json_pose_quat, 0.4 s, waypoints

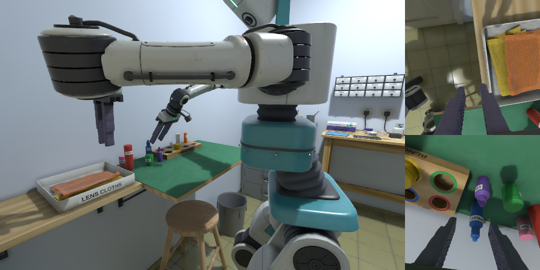R 588 -200 111, 57 -7 -82, 11 99 0, 56. L 514 193 202, 7 -2 -100, 94 -32 7, 25. Base. Camera 71 628 336, 31 -93 -21, -95 -31 -1
{"right": {"position": [0.588, -0.200, 0.111], "rotation": [0.298, 0.052, 0.953, -0.018], "gripper": 0.056}, "left": {"position": [0.514, 0.193, 0.202], "rotation": [0.029, 0.813, 0.581, 0.020], "gripper": 0.025}, "base": [0.000, 0.000, 0.000]}

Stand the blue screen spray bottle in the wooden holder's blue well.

{"right": {"position": [0.619, -0.192, 0.081], "rotation": [0.298, 0.043, 0.953, -0.016]}}
